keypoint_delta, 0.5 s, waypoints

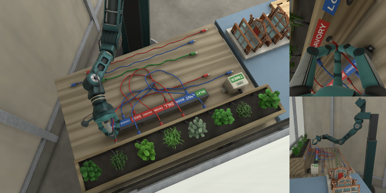R -176 927 190, 26 72 -64, -27 69 67, 6, tips 0 -15 152, 8 5 152, -9 5 152. Base. Camera 1057, -4 93 37, 100 4 0

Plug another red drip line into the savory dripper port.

R506499483498507508501498500t500500500i487493492m513493492 B500500500
